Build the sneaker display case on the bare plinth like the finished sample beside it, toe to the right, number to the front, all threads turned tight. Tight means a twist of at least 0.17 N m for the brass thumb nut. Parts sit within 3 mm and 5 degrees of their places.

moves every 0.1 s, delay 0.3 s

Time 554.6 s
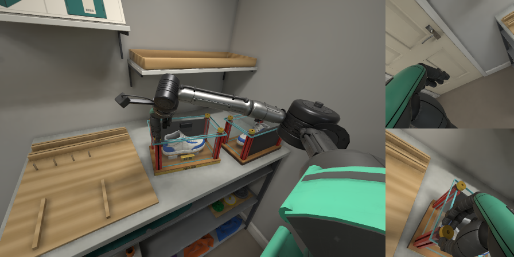C531 R476586365500600499470501595018t515531624i523563625m506564625r490540565l479539559e570546332 L358523230500600501566501425096t515512623i521394624m504394625r487393622l472396602e393540163 E458526

R500498501500519500500t502520492i499494498l501501497e485496505
R501499501500518500500t504523491i499492498m499487495r500500497
R501499501500517500500t506526489i499492497m499486493l500500498
R502499501500516500500t508528488i499492497m499485493r500501497l500500498
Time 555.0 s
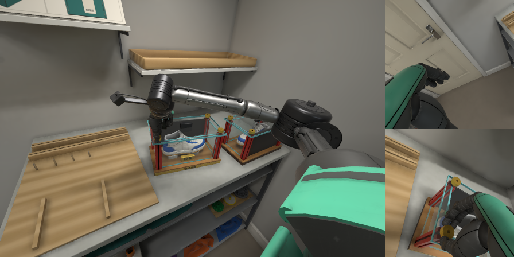C531 R476586365499600499486501599016t513532624i523561624m506564625r490540562l479539556e566546333 L358523230500600501566501425096t515512623i521394624m504394625r487393622l472396602e393540163 E458526

R502499501500515499500t509530487i498490496m499482492l500500498
R502498500500511499500i498490497r500501498l500501498
R501498501500508500500
R502499501500506500500t510529488r499501498l500501499
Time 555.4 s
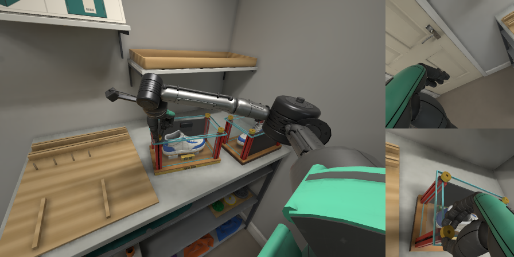C531 R476586365499600500509501600015t511533623i524560624m506564625r490540559l479540553e561545334 L358522230500600501566501425096t515512623i521394624m504394625r487393622l472396602e393540163 E458526

R502499501500506500500
R502499501500506500500t512530487i497490496l500501499
R502499501500505500500r500502499
R502499501500505500500
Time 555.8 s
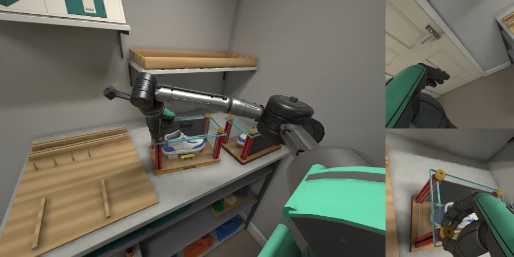C531 R476586365500600500519500598014t510533623i524559624m506563625r490541557l479541551e558545335 L358523230500600501566501425096t515512623i521394624m504394625r487393622l472396602e393540163 E458526

R502499501500506500500
R502499500499506500500t513530487
R502499500499506500500
R502499500500506499500t514530487
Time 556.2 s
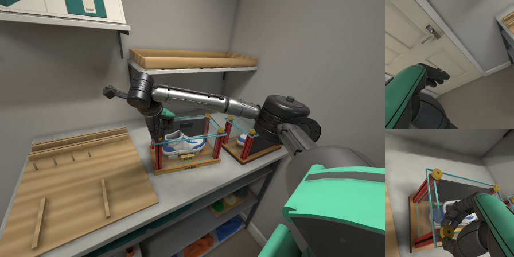C531 R476586366499600500526500597014t510533623i524559624m506563625r490543556l478542551e556545335 L358523230500600501566501425096t515512623i521394624m504394625r487393622l472396602e393540163 E458526

R502499500500505499500
R502499500500505500500
R502499500500506500500
R501499500500499500500t514530487i497489496
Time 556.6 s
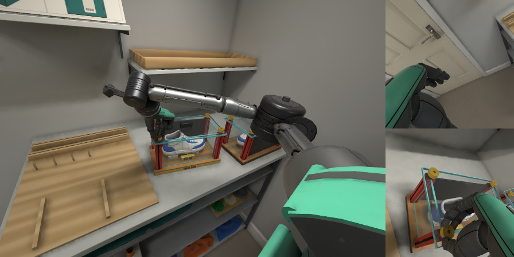C531 R476586365500600500533500595014t511533623i524559624m506564625r490543556l478542551e554545336 L358523230500600501566501425096t515512623i521394624m504394625r487393622l472396602e393540163 E458526

hold
hold
hold
hold
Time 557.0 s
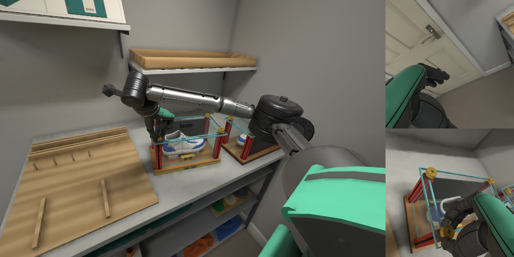C531 R476586365500600500534500594014t513532624i524560624m506564625r490543556l478542551e553546336 L358523230500600501566501425096t515512623i521394624m504394625r487393622l472396602e393540163 E458526

Rt510523492i498491497m500487495
Rt503508498i499497499m500495499
R501499500t500499500i500501500m500501500
Rt500499500
Rt501499500i500502500m500502500
Rt501499500i500502500m500502500
Rt501494500i500506500m500506500r500499501l500499501
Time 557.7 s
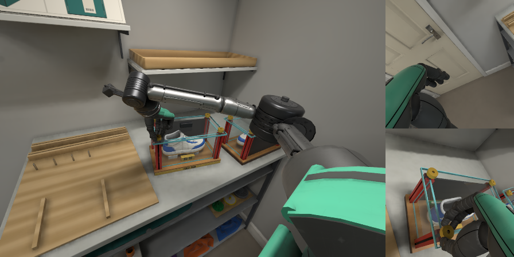C531 R476585366500600500533500594018t513530624i525561625m506565626r490543556l478542551e553546336 L358523230500600501566501425096t515512623i521394624m504394625r487393622l472396602e393540163 E458526

Rt501487499i499514500m500510499r500499502
Rt501483500i499520500m500515500r500498506l500499504
Rt501482500i499519500m500517500r500499504l501499504
Rt501485500i500514500m500515500r500497504l501499506
Rm500508500r500499505
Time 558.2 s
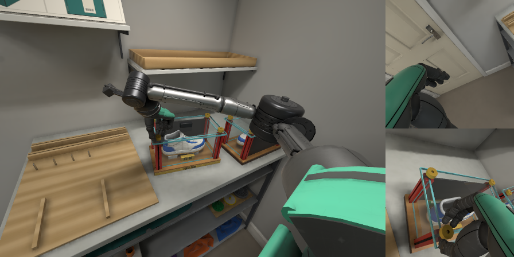C531 R476585366500600500534500594030t514525624i525568625m506571625r490542557l478541551e553546336 L358522230500600501566501425096t515512623i521394624m504394625r487393622l472396602e393540163 E458526

Rt500496500l500499504
Rl500500502
Rr500500502
Rr500500501
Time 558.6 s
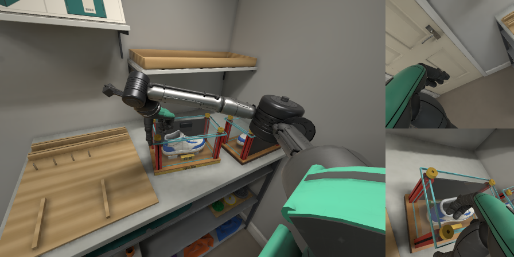C531 R476585365500600500534500594068t515506624i524588625m506589625r490540562l479539557e553546336 L358522230500600501566501425096t515512623i521394624m504394625r487393622l472396602e393540163 E458526

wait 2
R500499500
hold
R500497500
R500490500
R500481500
R500466500
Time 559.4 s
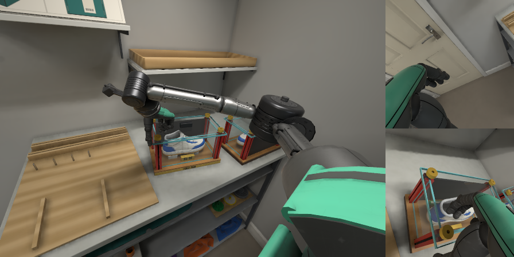C531 R476585366500600500534500594070t515505624i524589625m506589625r490540566l478539559e553546336 L358522230500600501566501425096t515512623i521394624m504394625r487393622l472396602e393540163 E458526

R501456500e497475499
R501458500e498469498
R501470500e498475498
R501486500e498488499
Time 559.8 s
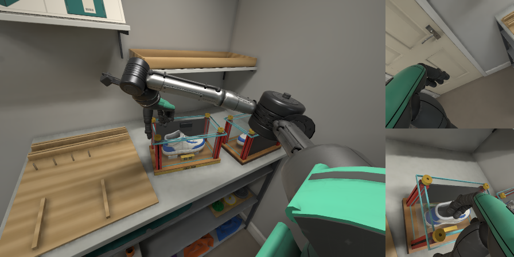C531 R476576366500600500534500594070t515505624i524589625m506589625r490540566l478539559e552543336 L358522230500600501566501425096t515512623i521394624m504394625r487393622l472396602e393540163 E458526

R500495501
hold
hold
hold
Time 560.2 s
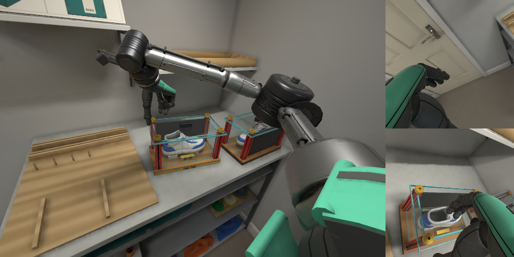C531 R477565366500600500534500594070t515505624i524589625m506589625r490540566l478539559e552534335 L358523230500600501566501425096t515512623i521394624m504394625r487393622l472396602e393540163 E458526

hold
hold
hold
hold
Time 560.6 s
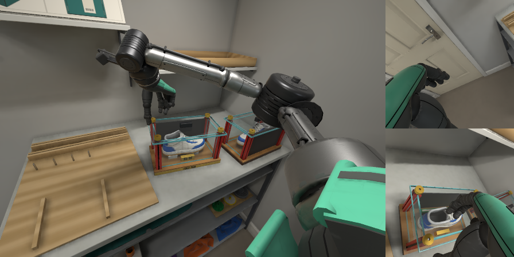C531 R476565366500600500534500594070t515505624i524589625m506589625r490540566l478539559e552534335 L358522230500600501566501425096t515512623i521394624m504394625r487393622l472396602e393540163 E458526

hold
hold
hold
hold
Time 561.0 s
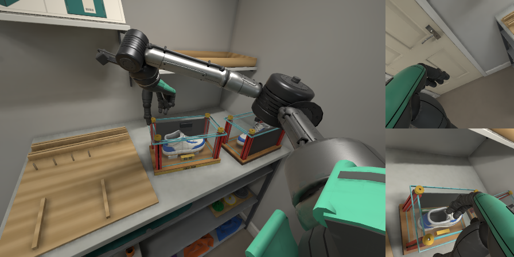C531 R476566366500600500534500594070t515505624i524589625m506589625r490540566l478539559e552534335 L358522230500600501566501425096t515512623i521394624m504394625r487393622l472396602e393540163 E458526

hold
hold
hold
hold
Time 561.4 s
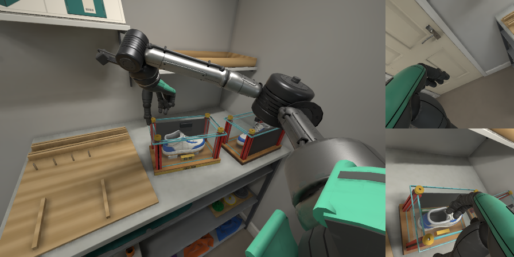C531 R476566366500600500534500594070t515505624i524589625m506589625r490540566l478539559e552534335 L358522230500600501566501425096t515512623i521394624m504394625r487393622l472396602e393540163 E458526

done
